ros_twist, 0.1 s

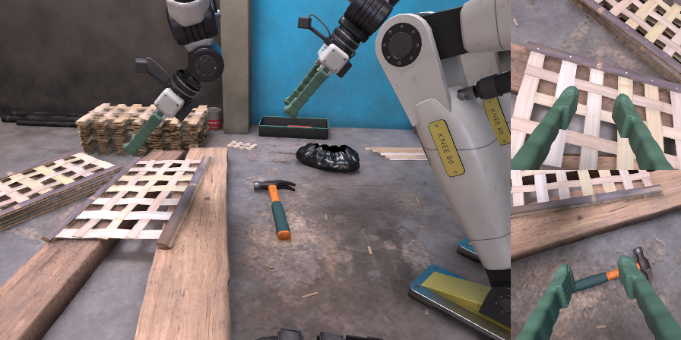R 478 117 288, 42 40 -81, 72 -70 3, 50. L 661 426 215, 45 50 -74, 74 -67 0, 40. Camera -146 745 535, 70 -58 -42, -64 -77 0

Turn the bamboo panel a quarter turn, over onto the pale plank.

right_twist: {linear: {x: -0.001, y: -0.002, z: -0.102}, angular: {x: 0.03, y: 0.03, z: 0.01}}
right_gripper: {position: 0.050}
left_twist: {linear: {x: -0.001, y: 0.001, z: -0.099}, angular: {x: 0.00, y: 0.00, z: 0.00}}
left_gripper: {position: 0.040}
